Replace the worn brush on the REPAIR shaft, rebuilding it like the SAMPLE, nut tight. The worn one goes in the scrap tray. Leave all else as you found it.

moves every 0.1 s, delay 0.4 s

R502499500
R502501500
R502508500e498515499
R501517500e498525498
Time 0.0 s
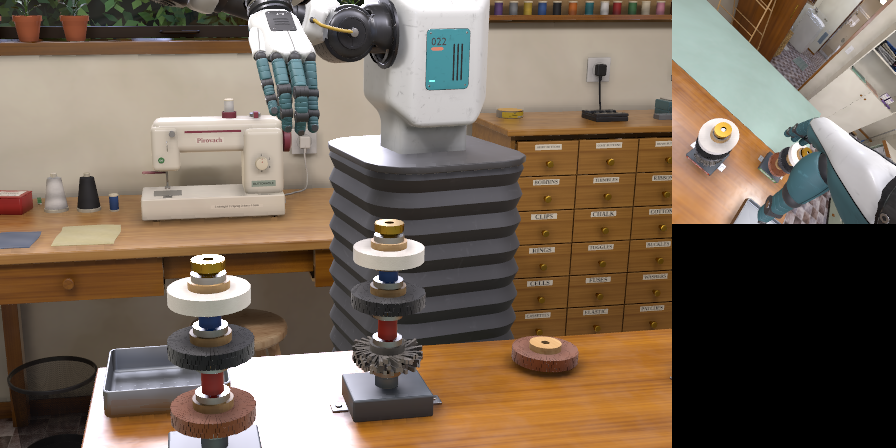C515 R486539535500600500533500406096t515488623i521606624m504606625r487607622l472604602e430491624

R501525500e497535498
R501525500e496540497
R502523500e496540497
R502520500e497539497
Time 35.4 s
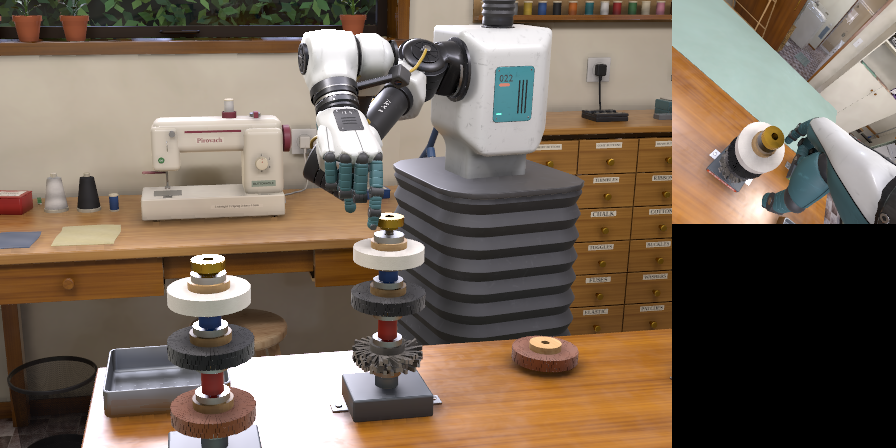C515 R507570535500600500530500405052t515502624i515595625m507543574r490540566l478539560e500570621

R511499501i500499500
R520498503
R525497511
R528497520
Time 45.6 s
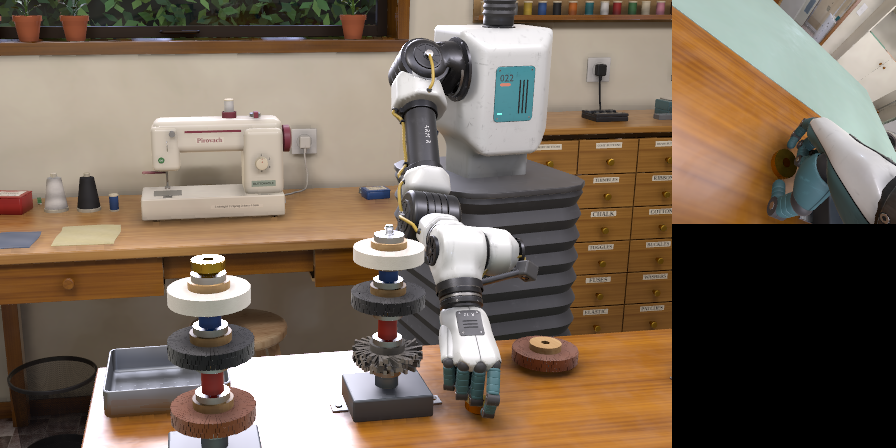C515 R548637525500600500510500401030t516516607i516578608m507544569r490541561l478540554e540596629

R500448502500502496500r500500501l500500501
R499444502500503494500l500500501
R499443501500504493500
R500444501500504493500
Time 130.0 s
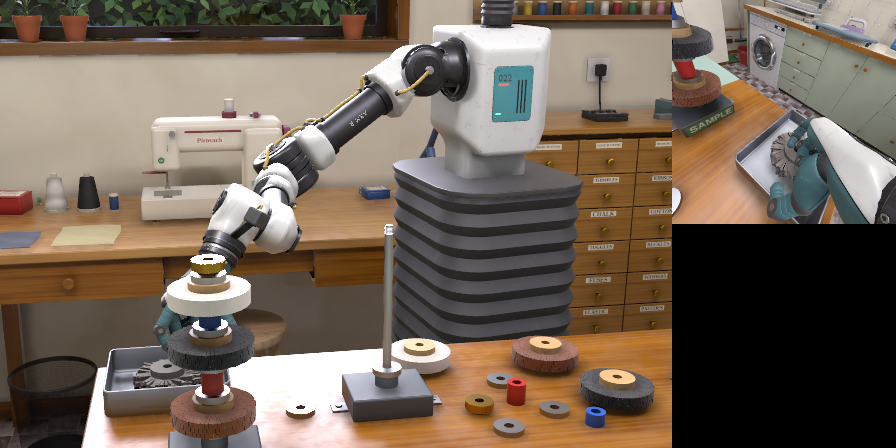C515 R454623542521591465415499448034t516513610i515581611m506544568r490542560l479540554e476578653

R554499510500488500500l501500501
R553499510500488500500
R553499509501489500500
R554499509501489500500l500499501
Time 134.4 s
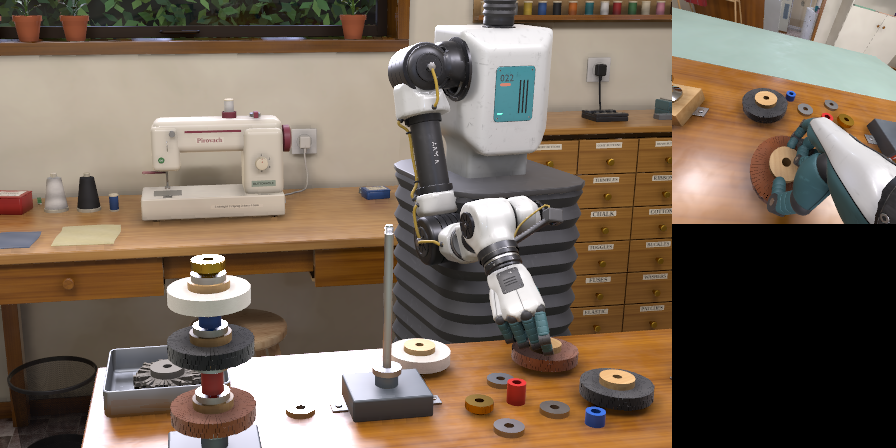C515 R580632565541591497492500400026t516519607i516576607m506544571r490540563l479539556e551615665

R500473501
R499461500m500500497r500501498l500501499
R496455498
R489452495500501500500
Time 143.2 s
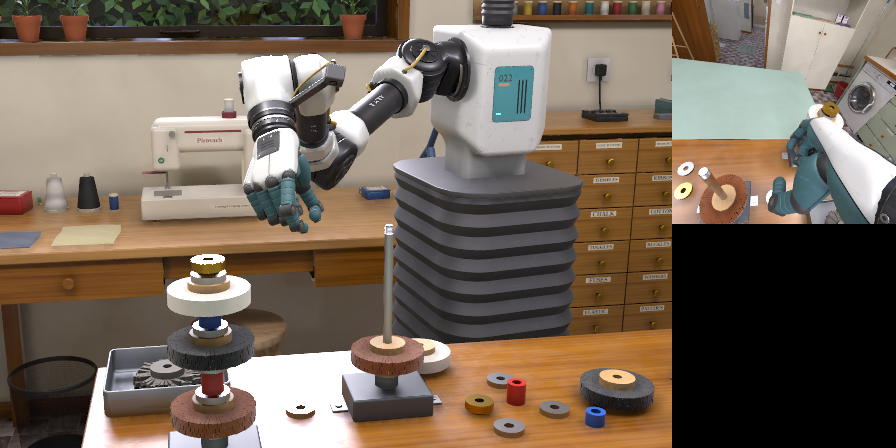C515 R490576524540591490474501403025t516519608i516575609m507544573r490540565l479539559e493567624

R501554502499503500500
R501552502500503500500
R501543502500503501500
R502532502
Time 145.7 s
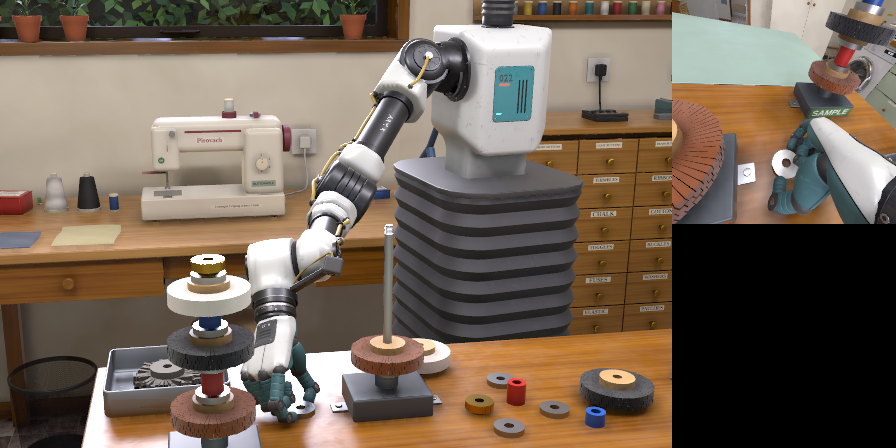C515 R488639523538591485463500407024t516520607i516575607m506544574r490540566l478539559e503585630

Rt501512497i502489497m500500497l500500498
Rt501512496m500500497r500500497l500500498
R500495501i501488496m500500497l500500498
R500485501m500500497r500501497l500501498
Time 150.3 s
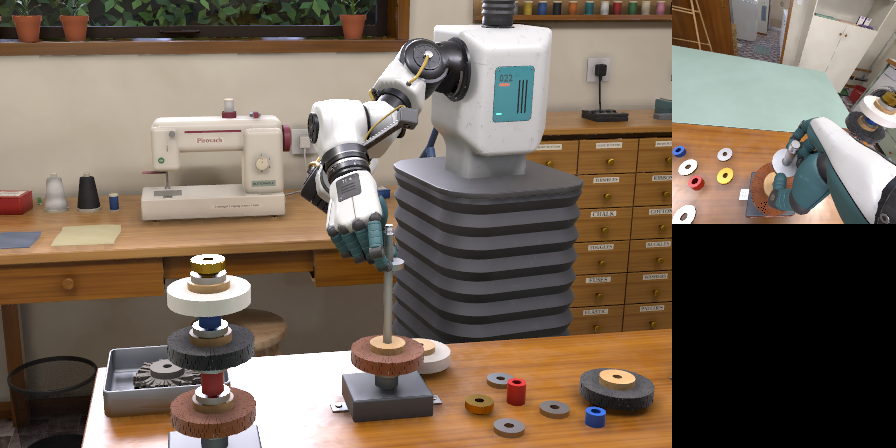C515 R518590530540591493483500401020t517523607i517572607m506545562r490542556l478542551e499582629

R501527501
R501519501
R501513502
hold
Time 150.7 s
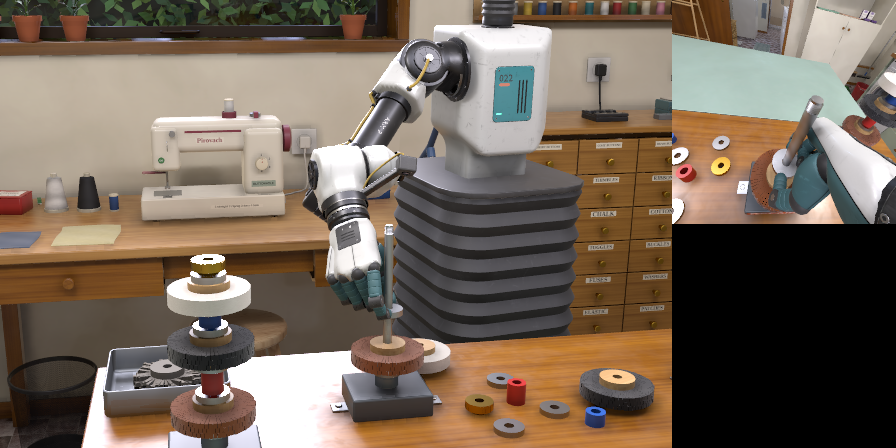C515 R518607530540591493484500401020t516523607i517572607m506545562r490542556l478542551e500587634

hold
R500498501
hold
Rt500509497i502490497r500501499
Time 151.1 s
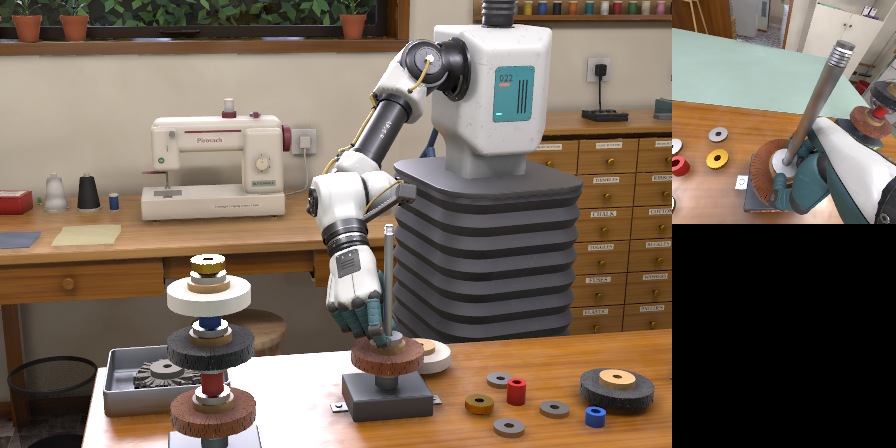C515 R518615530540591493483500401020t516523607i517572607m506545562r490542556l478542551e501590636

Rt500503499i501497499r500501500
Rt500499500i500501500r500499500
Rt500497500i499503500r500499500
Rt498495500i499505500
hold
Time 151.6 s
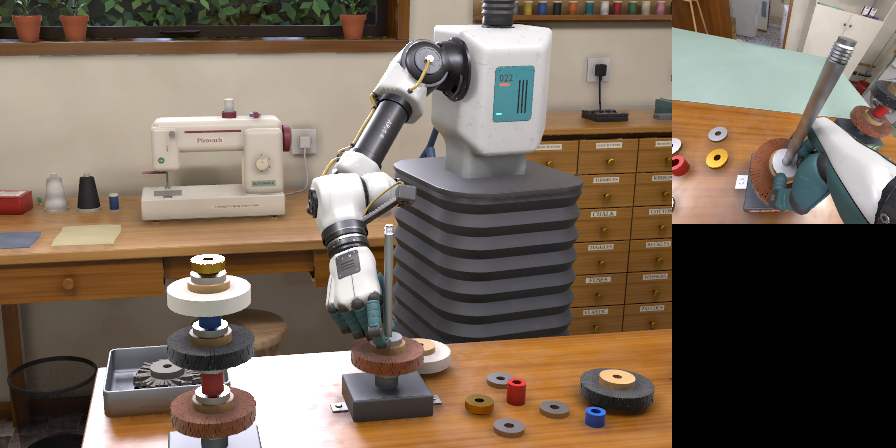C515 R518615530540591493483500401020t516523607i517572607m506545562r490542556l478542551e501590636

Rt500496500m500499503r500499502l500499502
Rm500499506r500499504l501498503
R501496501l501498505
R501488501m500500506r500499506l501499504
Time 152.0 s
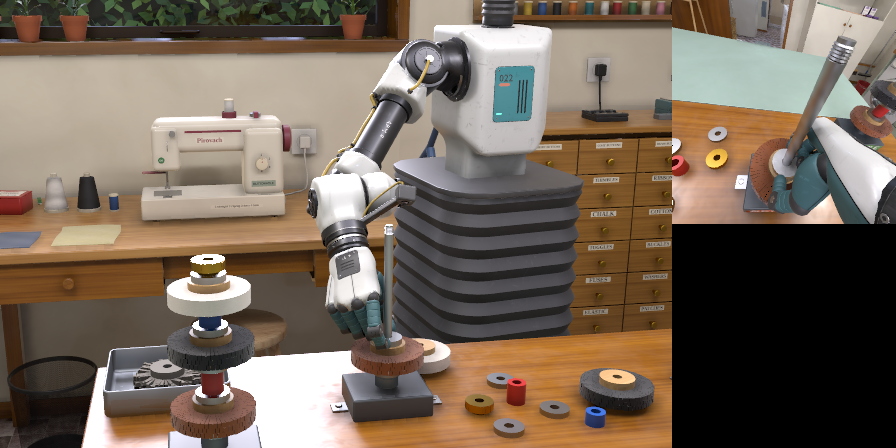C515 R517615530540591493483500401024t516520607i516576607m506545562r490542556l478542551e501590636

R501477501m500500506l500500503
R501466502m500500505r500500504l500500503
R501458502r500500502
R501455501r500500502
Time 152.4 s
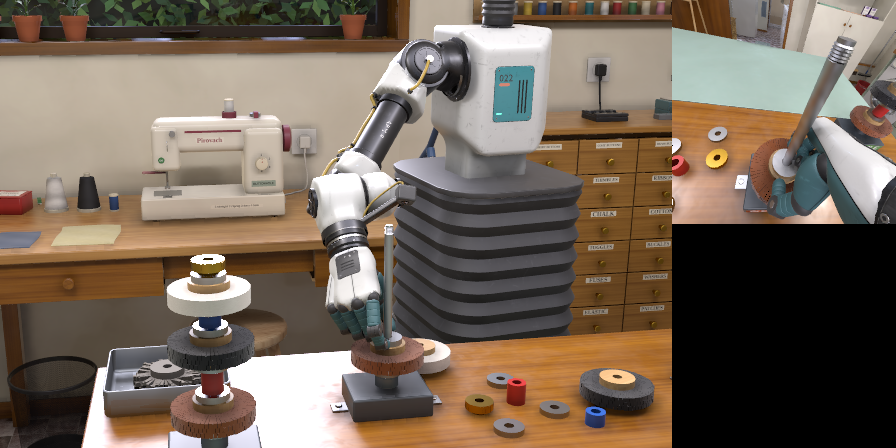C515 R518615530540591493483500401029t516517607i516578607m506544568r490541560l479540554e501590636

R501453501l500500501
R501453501
R500454501
R501454502
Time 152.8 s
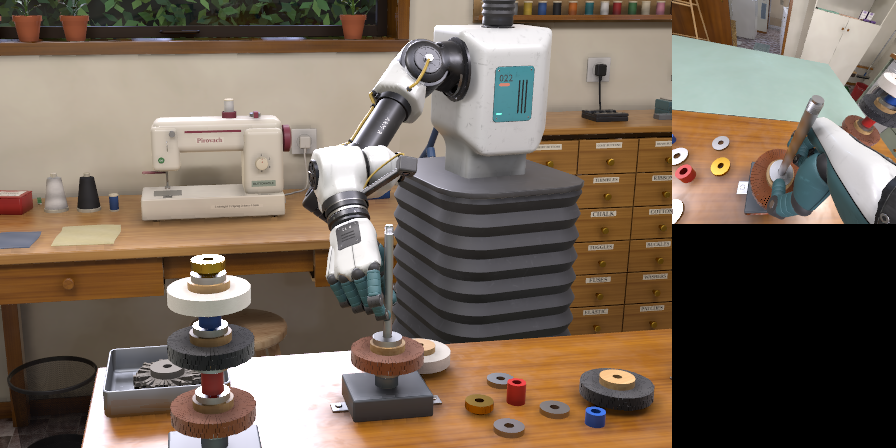C515 R518603530540591493483500401029t516516607i516578607m506543574r490540565l478539558e499587634

R503454502t501505500i501495501
R514461502500501500500
R528470503i500495500
R541482504500502500500t500500499i500499499
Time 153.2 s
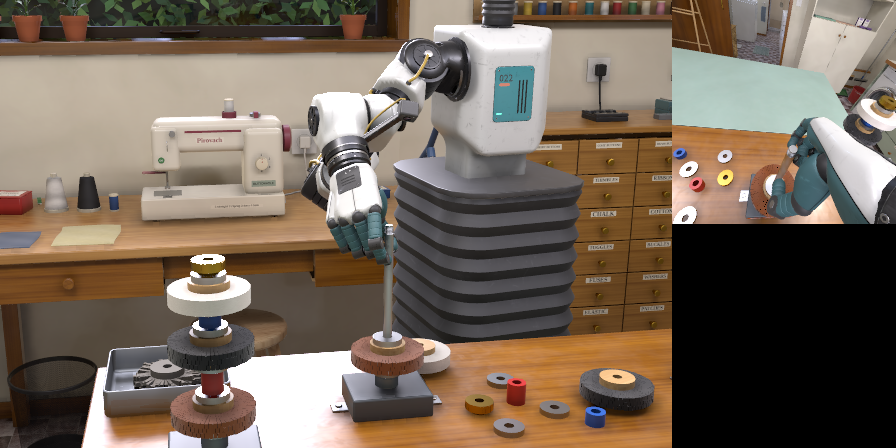C515 R518583530540591493483500401029t516516607i516578607m506543574r490540566l478539559e499580628

R548492504500503501500t500504499i501495498m500500498r500500498l501500499
R551498504500503501500t499499500i500498500m500500501r500501500l501500500
R552500504500503500500t500504499i501494498m500500499r500500498l500500499
R549507504500503500500t500500501i499502501m500500501r500500501l500500501
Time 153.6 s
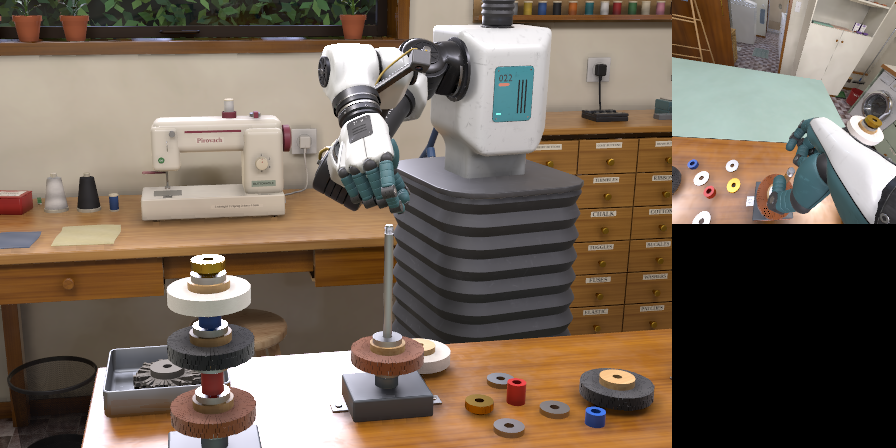C515 R523568530540591493482500402022t517521607i517573608m506543574r490540566l478539559e506575621

R545516504500503500500
R535529503500504500500t500499500
R524539503500504500500i500501500
R514546502500503500500
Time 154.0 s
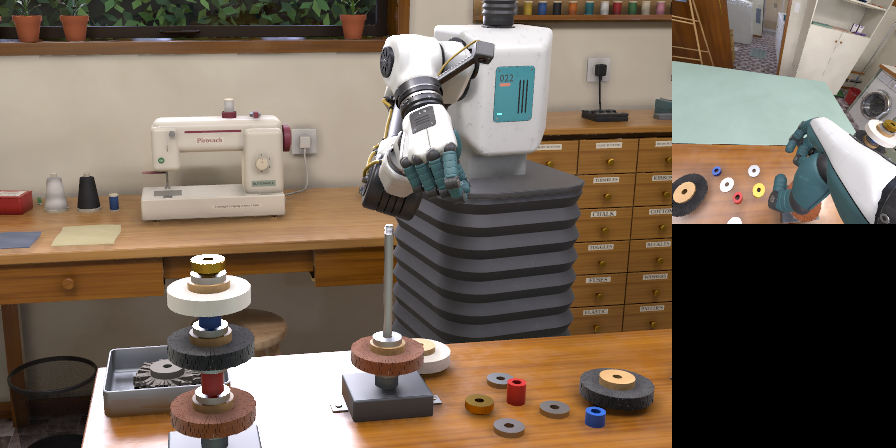C515 R544566531540591491478500403018t516522606i517569607m506543574r490540565l479539559e527580616

R507548502500503500500
R503549502500503500500
R502548502500503500500
R503549502500503500500
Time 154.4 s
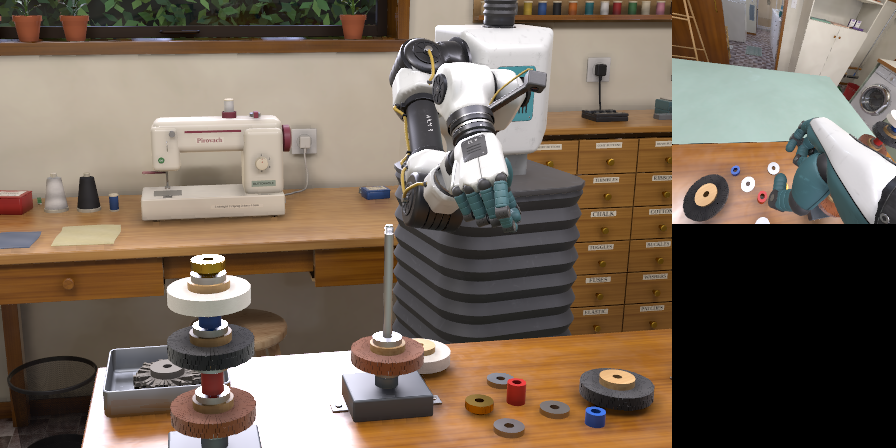C515 R559578532539591489472500404019t516523606i517572608m506543574r490540566l479539560e542588621

R503548501499503500500
R502547501499503500500
R502542502500503500500
R502532502
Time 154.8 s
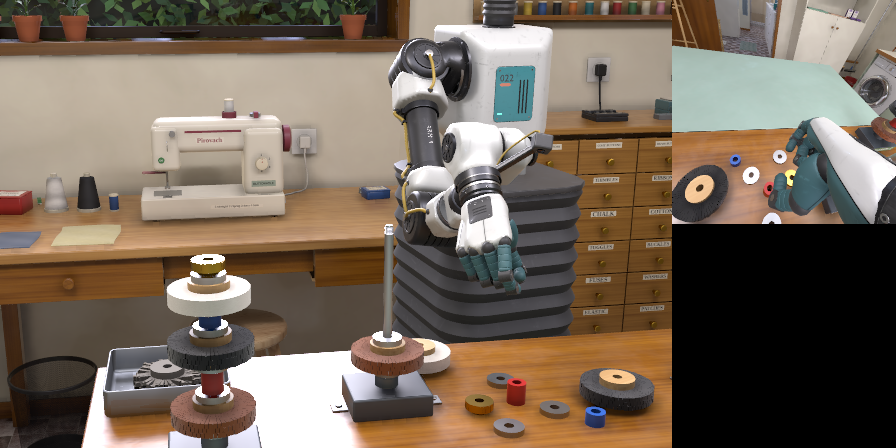C515 R561600532539591488468500405019t516523606i517571607m506543574r490540566l479539560e543598630

R501521501
R501510501499501500500
hold
hold
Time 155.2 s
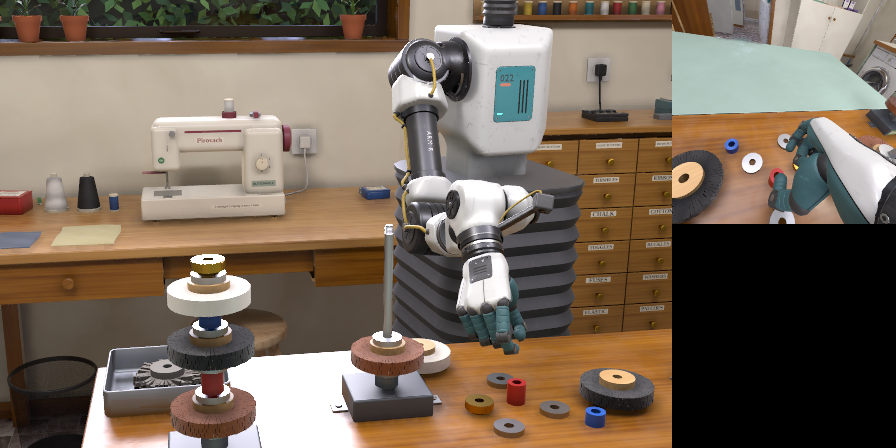C515 R562620532538591486464500407019t516523606i517571607m506543574r490540566l479539560e543604638

hold
R500505501
R501511500
R501512501
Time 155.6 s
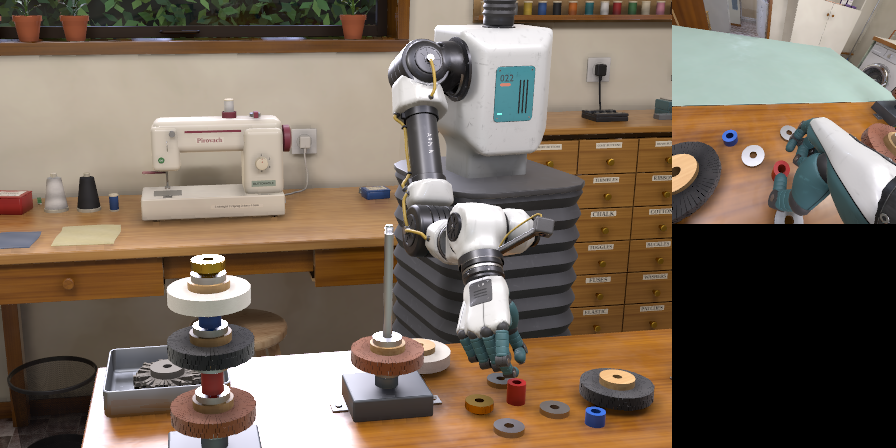C515 R562627532538591485463500407019t516523606i517571607m506543574r490540566l479539560e544605640

R501509501
R500508501
R501507501
R501503502
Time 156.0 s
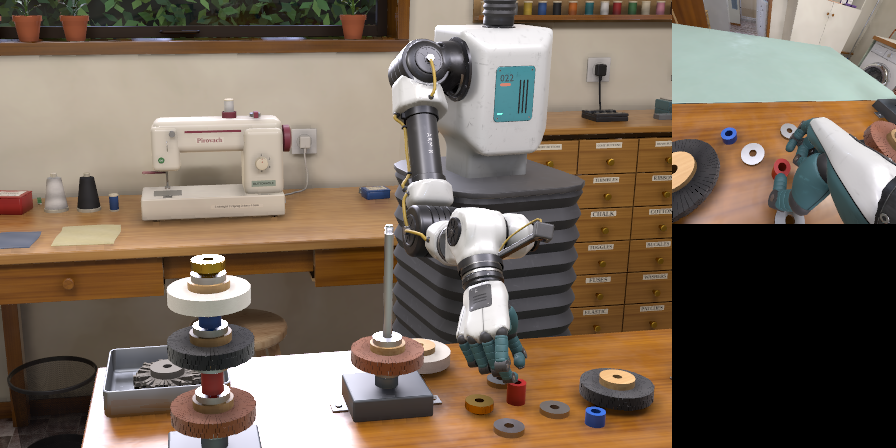C515 R562629532538591485463500407019t516523606i517571607m506543574r490540566l479539560e544605640

hold
R500498501
Rt501505500i501494500
Rt501506501i500498500
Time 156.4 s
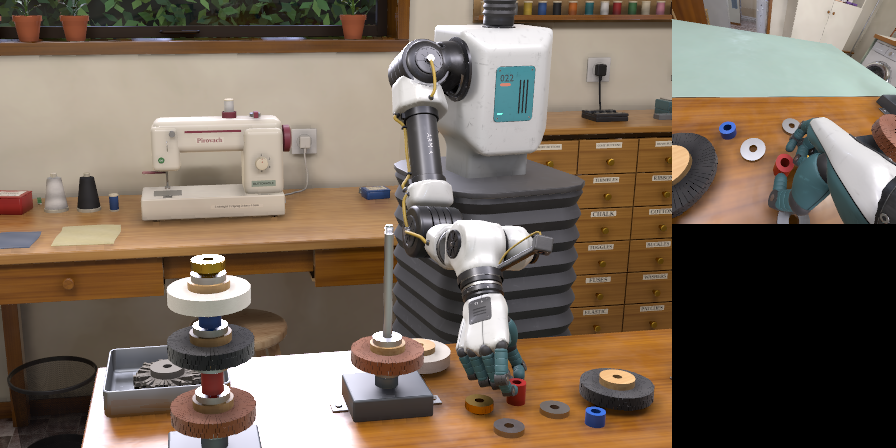C515 R562634532538591485463500407019t516523606i517571607m506543574r490540566l479539560e544606641

Rt500505499i500496499m500500499r500500498l500500499
Rt500507500i500495500m500500501r499500500l500499500
Rt500501500i500496500m500500501r500500501
Rt500497500i500499500r500500501
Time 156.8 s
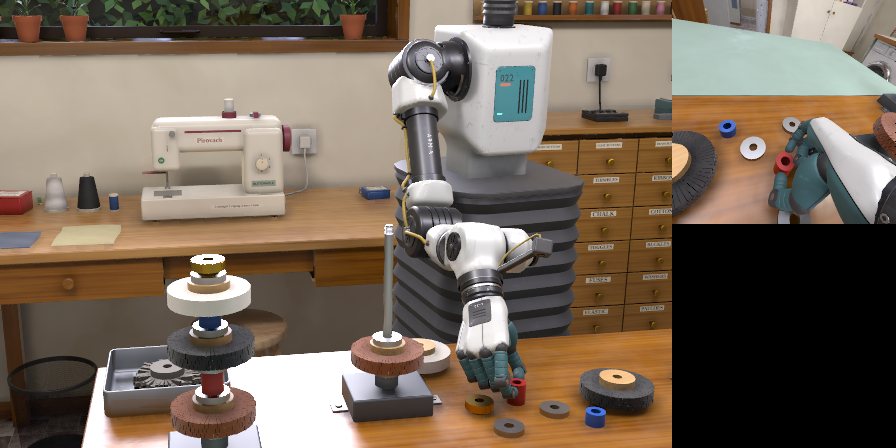C515 R562634532538591485463500407015t517525606i517568607m506543574r490540566l479539560e544606641

Rt500502497i501495497m500500497r500501498l501501498
Rt501508496i502491495r500500497
Rt501510496i502491496m500500497r500500497l501500497
Rt501512496i502489496m500500497r500500497l501500497
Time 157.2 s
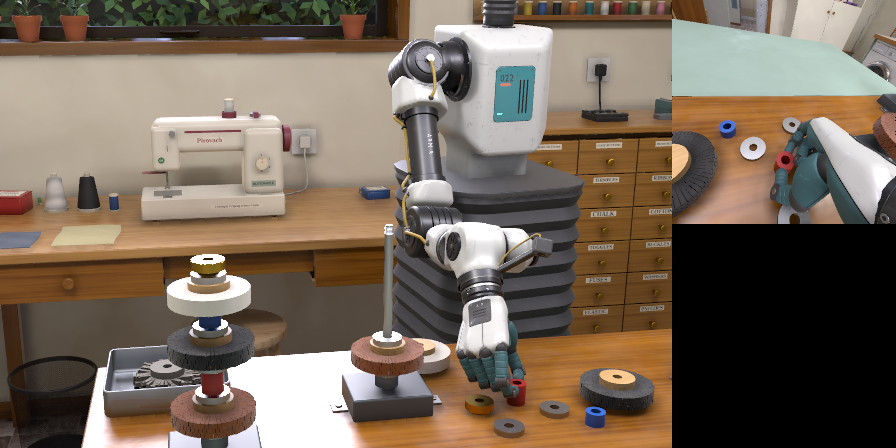C515 R562634532538591485463500407011t517529607i517566608m506543574r490540566l478539560e544606641

Rm500500497r500500497
Ri501488495m500500497r500500497l500500498
Rt501512495m500500497r500500497l500500498
R501496501
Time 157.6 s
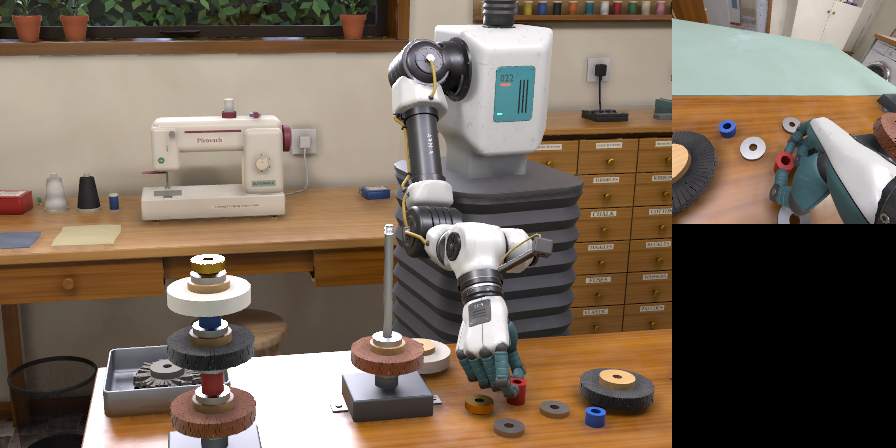C515 R562634532538591485463500407010t517529605i518565607m506543571r490540563l479539557e544606641

R501486501m500500497r500501497l500501498
R501473501
R500460501
R500454501500499500500i502488494m500501498r500501499l500501499
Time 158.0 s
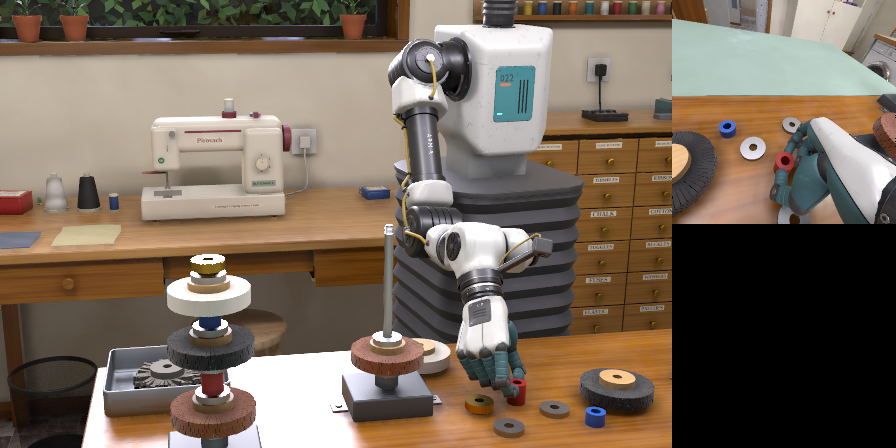C515 R562634532538591485463500407010t517529606i517565608m506543567r490540560l479539554e544606641

R499448501500498500500
R498445501501497501500
R498442501500496501500m500501499r499501499l500501499
R498443501500496500500
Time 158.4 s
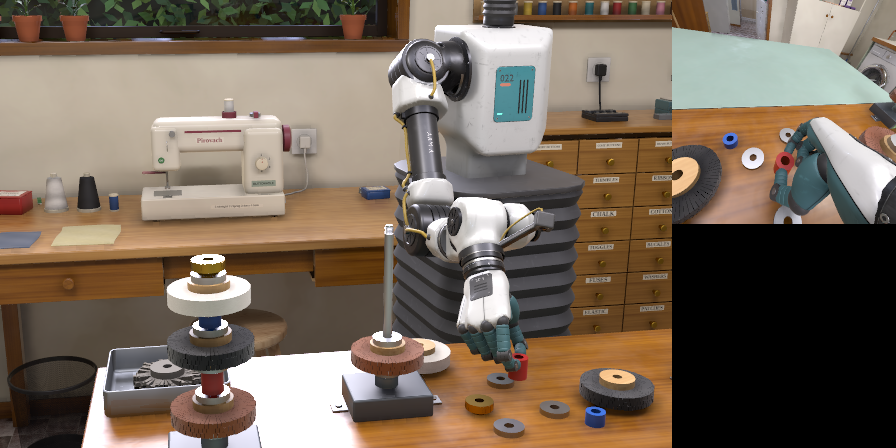C515 R562622532538591485463500407010t518529606i517565608m506544565r490541557l479540552e544605639

R498443501500496500500
R497442501500497500500
R494443501500497500500
R489445500500496500500
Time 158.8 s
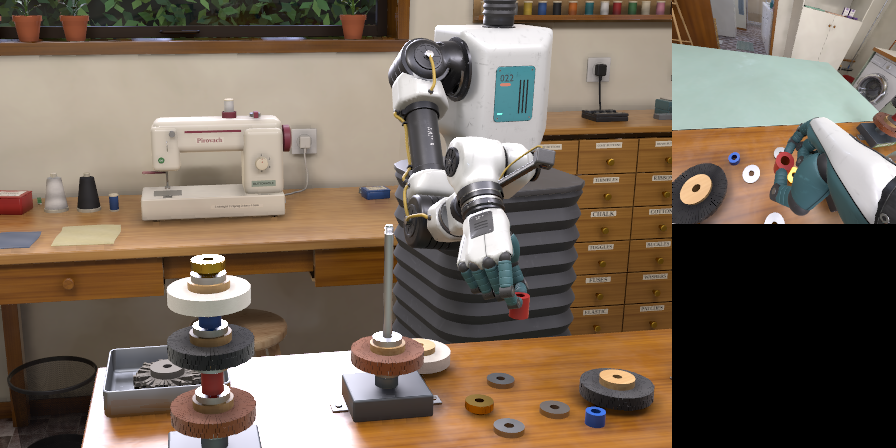C515 R561599532538591486467500405011t518529606i517565608m506545563r490542556l478542551e543599632

R477453500500495500500
R465462499500496500500
R454476498500496500500
R448487498500496500500
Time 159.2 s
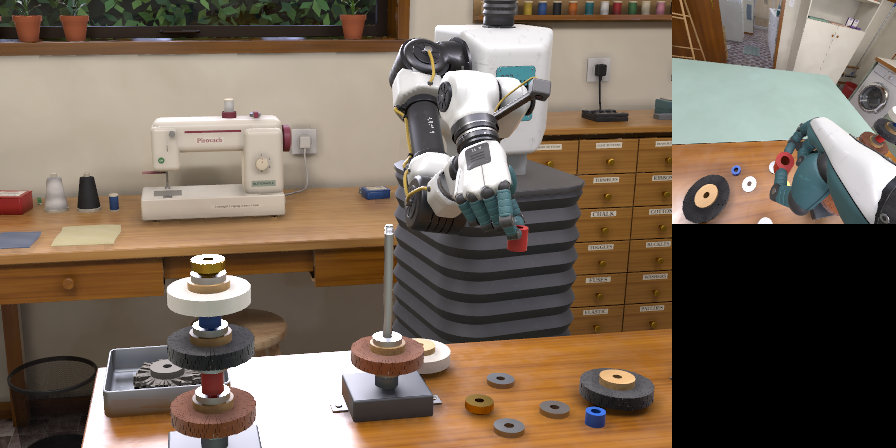C515 R559576532539591488472500404011t518529606i517565608m506545562r490542556l478542551e543588621

R446496499500497499500
R448499499500497499500
R454502499500497500500
R465504499
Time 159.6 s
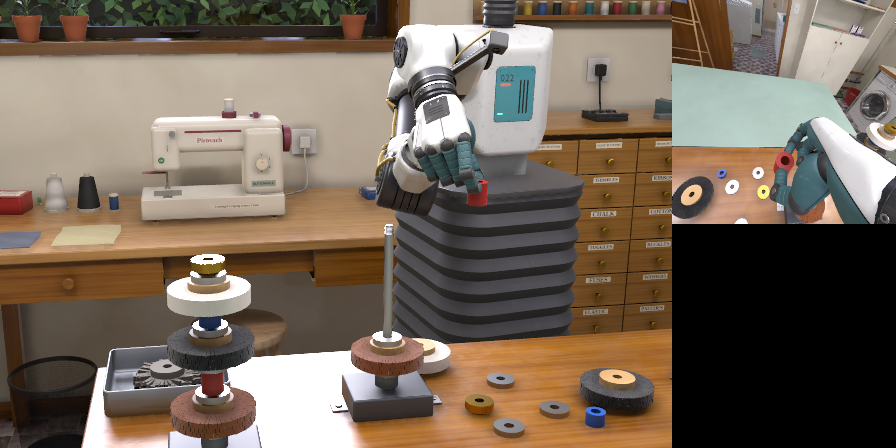C515 R543563531539592491478500402011t518529606i517565608m506545562r490542556l478542551e529577615

R479509500499499500500
R491513501
R498509501
hold
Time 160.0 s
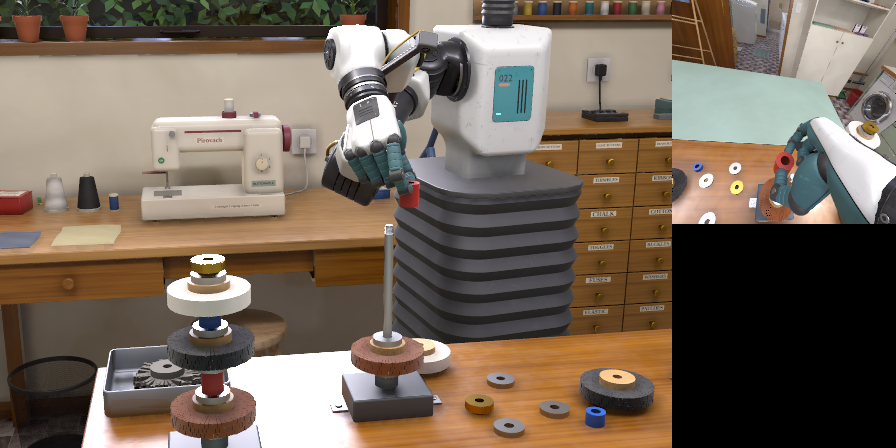C515 R521563530540591493483501401011t518529606i517565608m506545562r490542556l478542551e508572618

hold
R501498502
hold
R500500502
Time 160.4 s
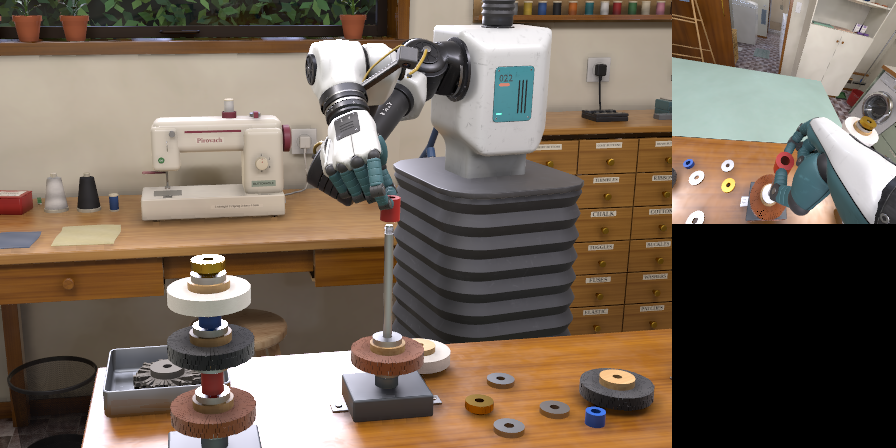C515 R517568529541591493484500401011t518529606i517565608m506545562r490542556l478542551e502573622

R500502502
R501504502
R501504502
R501503502
R501503502
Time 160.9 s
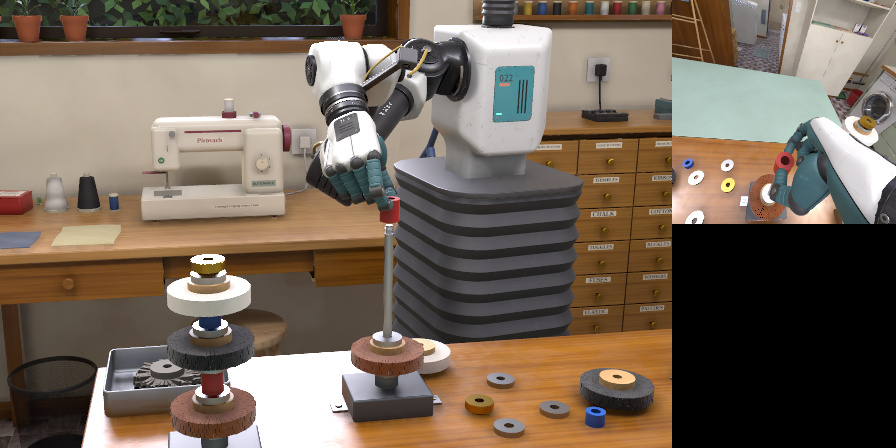C515 R517568529540591493483500401011t518529606i517565608m506545562r490542556l478542551e501573622

hold
hold
hold
R501505501
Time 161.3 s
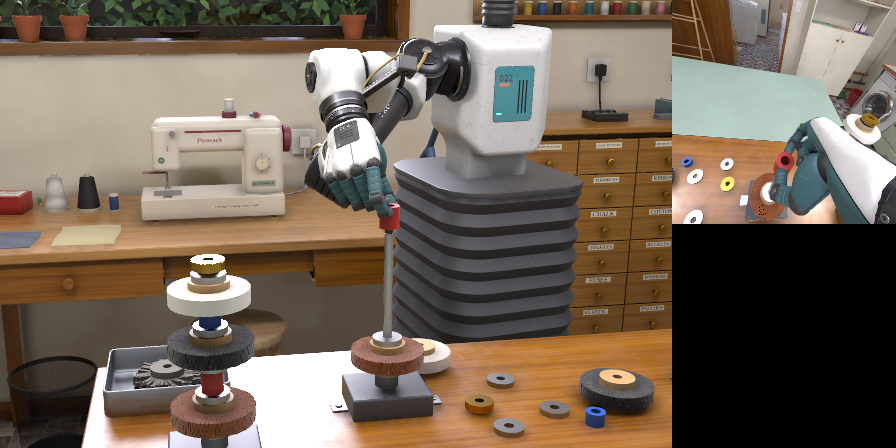C515 R517571530540591493483500401011t518529606i517565608m506545562r490542556l478542551e501574623

R501512501
R500515501
R500516502
R501521502
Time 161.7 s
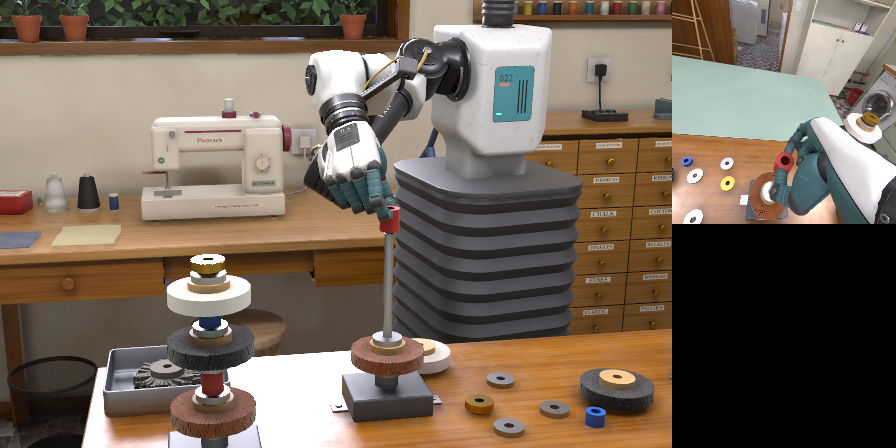C515 R517572530540591493483500401011t518529606i517565608m506545562r490542556l478542551e500575623

R501528502
R501531501
R500533501
R501534502
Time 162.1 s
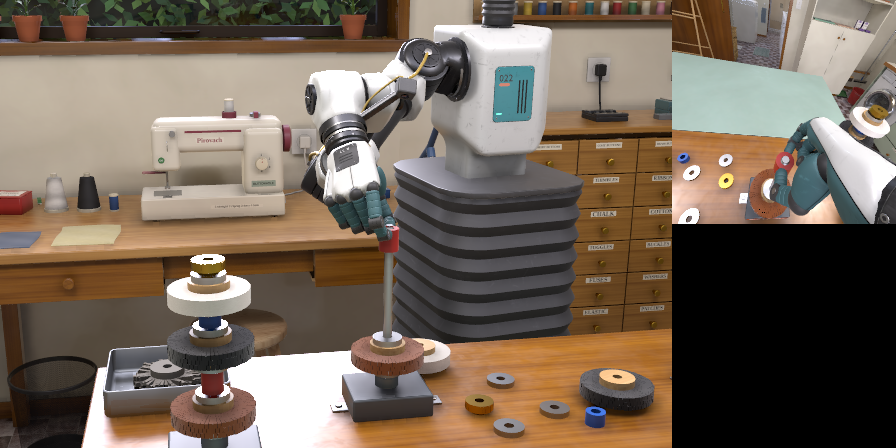C515 R517579530540591493483500401011t518529606i517565608m506545562r490542556l478542551e499577626

R501533502
R501529501
R500524501
R500518502
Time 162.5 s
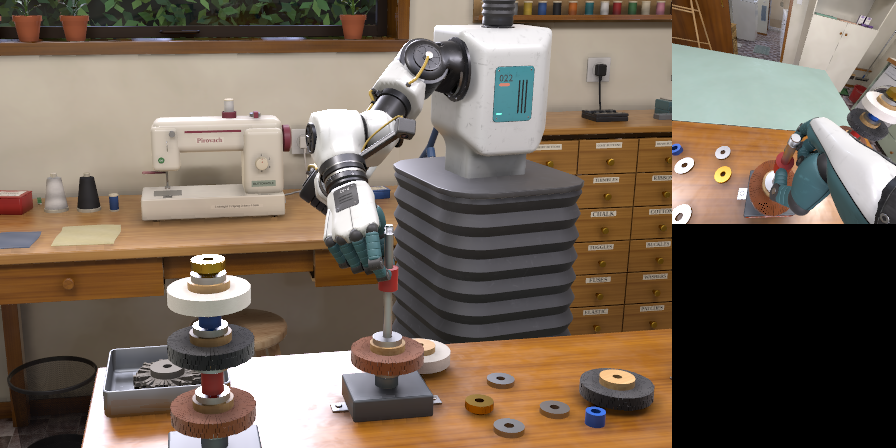C515 R517594529540591493483500401011t518529606i517565608m506545562r490542556l478542551e498582631

R501511502
R501504501
hold
hold
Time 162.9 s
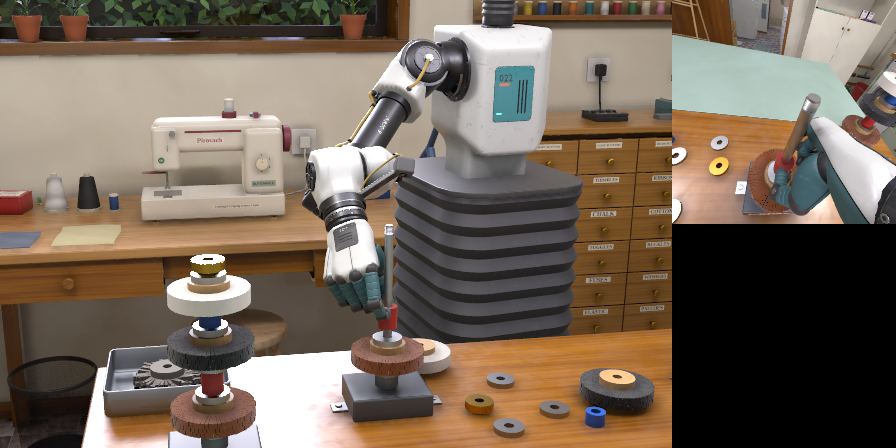C515 R517606530541591493483500401011t518529606i517565608m506545562r490542556l478542551e499587634

Rt500509496i502490496
Rt500503499i501497499
Rt500499500i500501500
Rt500496501i499503500
Rt500494500i499505500
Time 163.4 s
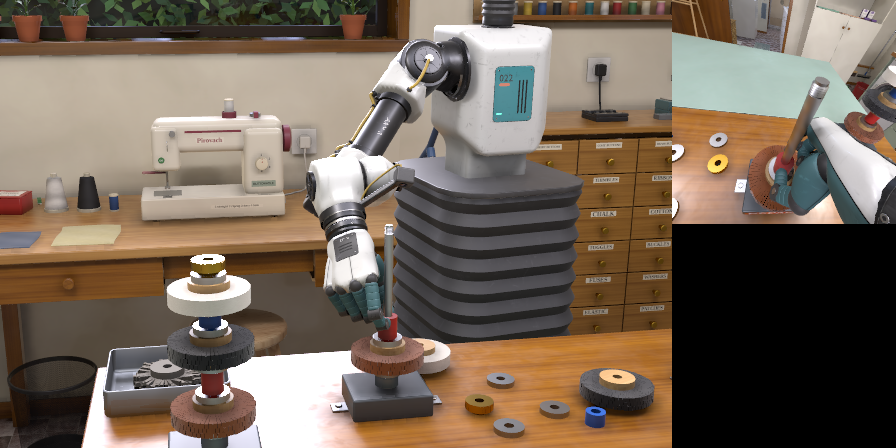C515 R517609529540591493483500401011t518529606i517565608m506545562r490542556l478542551e500588635

Rt499494500i499506500m500499505r500500503l501498502
Rt499497500m500498507r500499504l500499503
Ri500502500m500498507r500500505l501498506
R501496502m500500506r500500504l500499503
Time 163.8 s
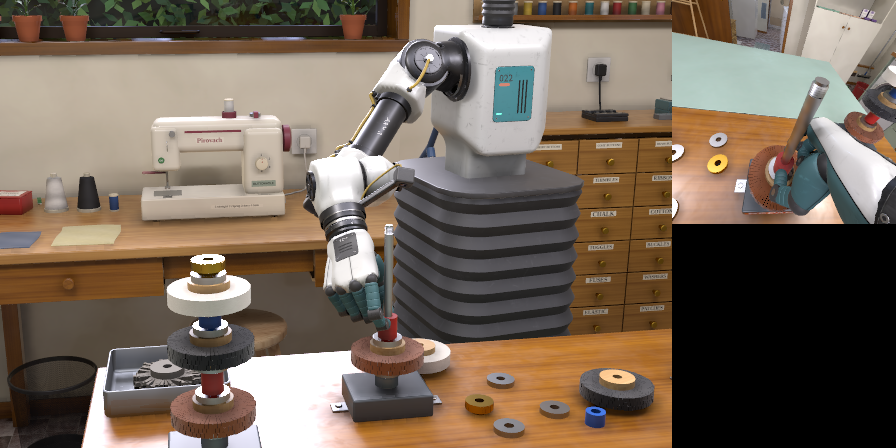C515 R517609529540591493483500401013t518527607i517566608m506545562r490542556l478542551e500588635

R501486502m500500505r500500503l501498503
R501474501r500500502l501499503
R501462501r500500502
R501454501r500500502
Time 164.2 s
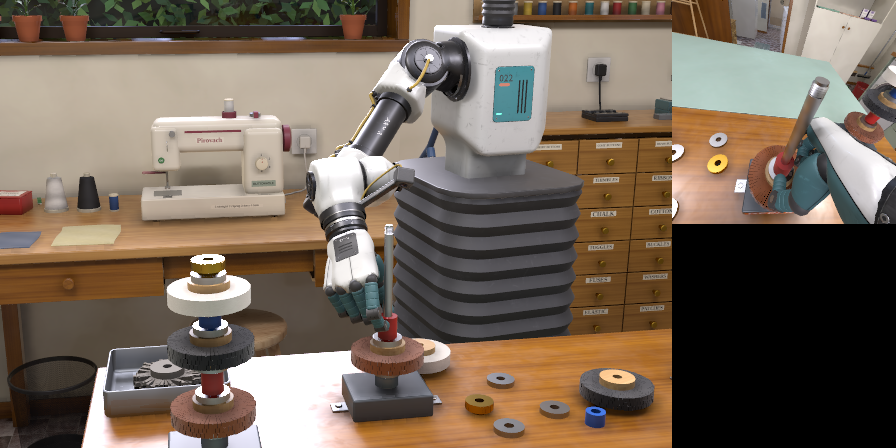C515 R517609529540591493483500401020t517522607i517572608m506543569r490542560l478540554e500588635

R500450501
R501450501r500499501
R501450502
R503451501t499496500i499506500r500499501
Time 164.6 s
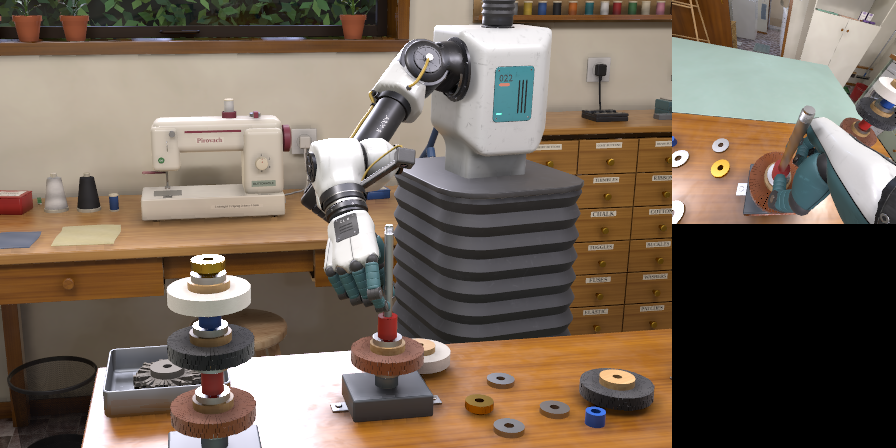C515 R517600529541591493483500401020t517522607i517572608m506543574r490542564l479539558e499585633

R512459496500501500500t499494500
R525469490
R537483484500502501500
R544492480500503501500l500500501
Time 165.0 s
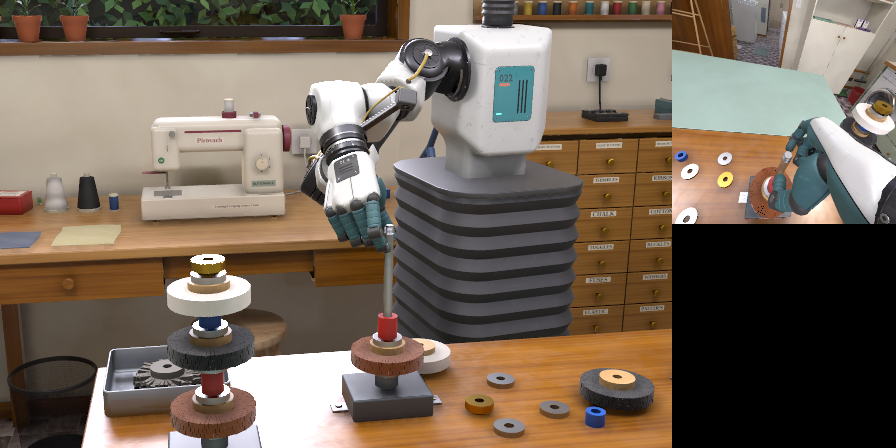C515 R517579529540591493483500401020t517522607i517572608m506543574r490541565l479539559e499578626

R547497479500503500500
R546500481500503500500
R544507482500503500500
R540516483499504500500
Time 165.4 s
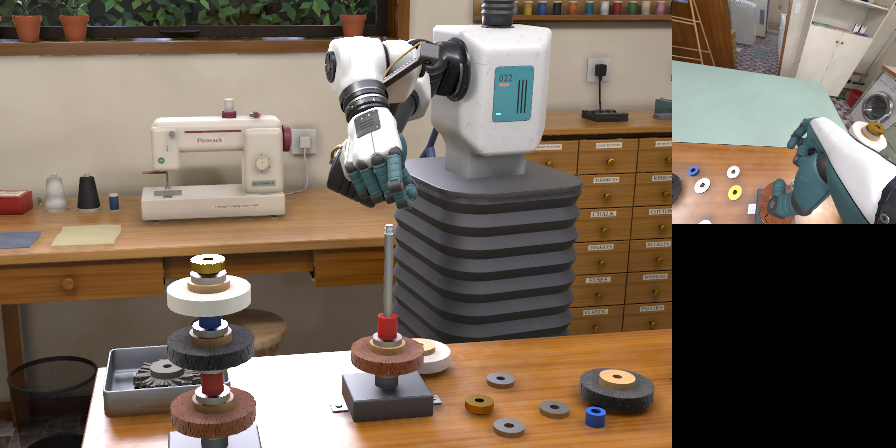C515 R526566525540591492481500402029t516516607i516578608m506543574r490540566l479539559e513573616

R532529486499504501500
R522539491500504501500
R512546496500504500500
R505548500499504500500
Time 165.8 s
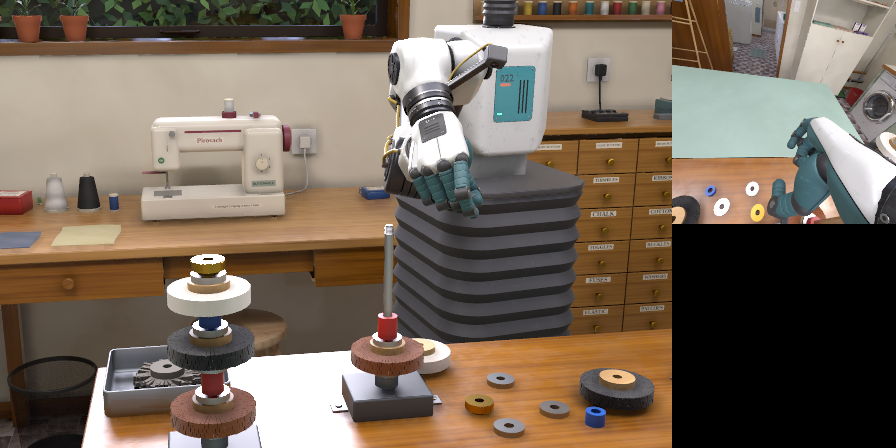C515 R545567516540591491477501403029t516516607i516578608m506543574r490540566l479539560e534570610

R502548501499503500500
R501549502500503500500
R501549502500503500500
R502547501499503500500
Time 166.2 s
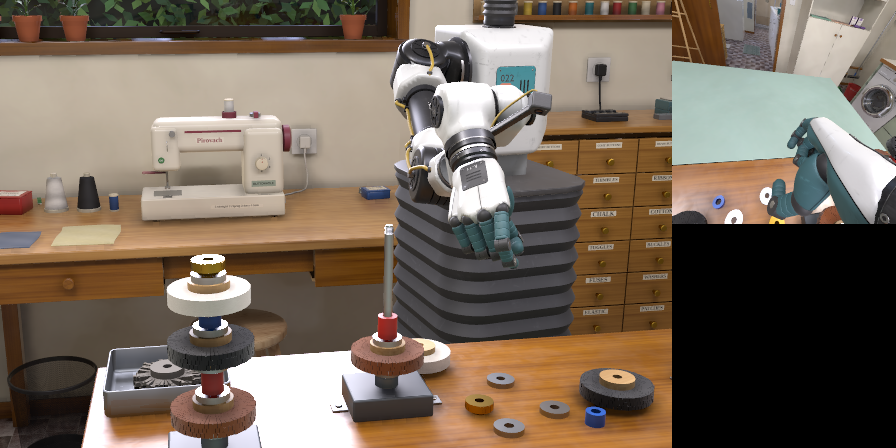C515 R556584511539592489472501404029t516516607i516578608m506543574r490540566l479539560e543575613

R502546501499503500500
R501542501500503500500
R501533501500502500500
R501521502
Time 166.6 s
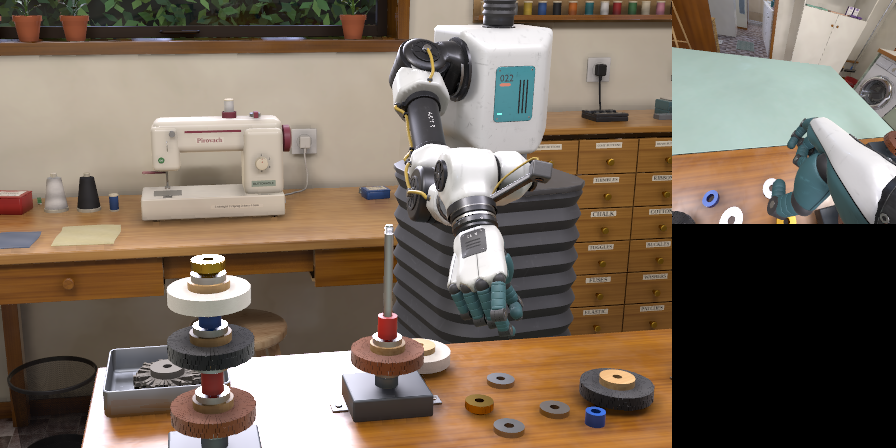C515 R556605511538591487467500405029t516516607i516578608m506543574r490540566l479539560e543584618

R501510502500501500500
hold
hold
hold
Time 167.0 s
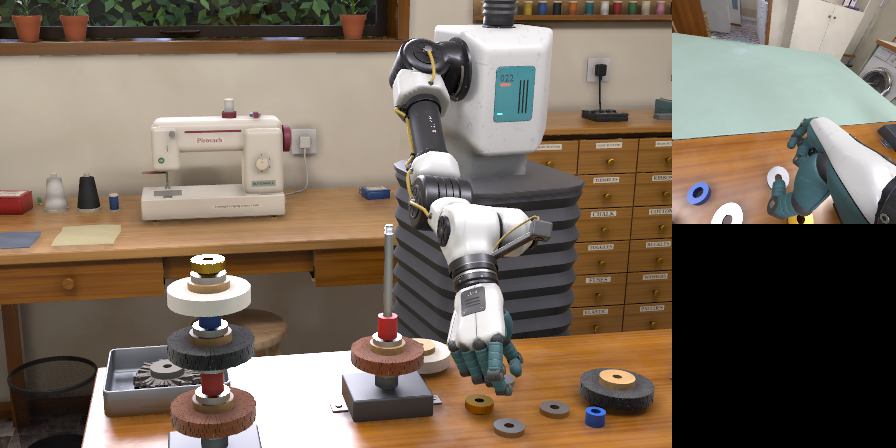C515 R556624510538591486464500407029t516516607i516578608m506543574r490540566l479539560e544588621

R500509502
R500519502
R501521502
R501516501
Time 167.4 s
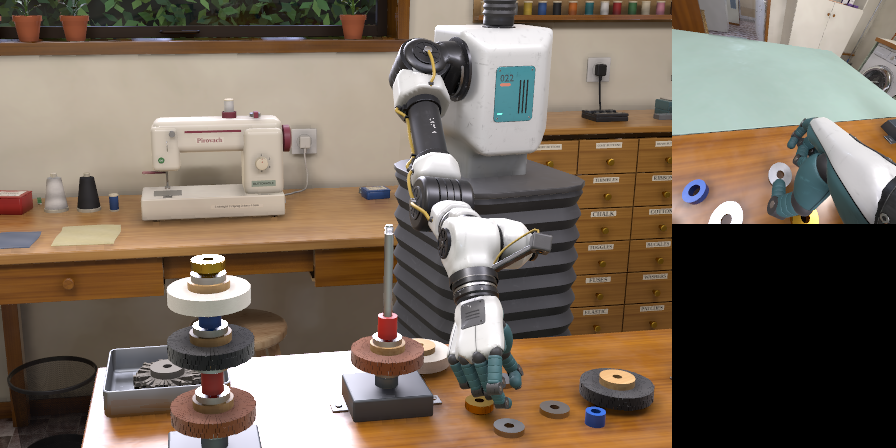C515 R556627511538591485463500407029t516516607i516578608m506543574r490540566l479539560e545588622

R501512501
R500509501
R500504502
hold
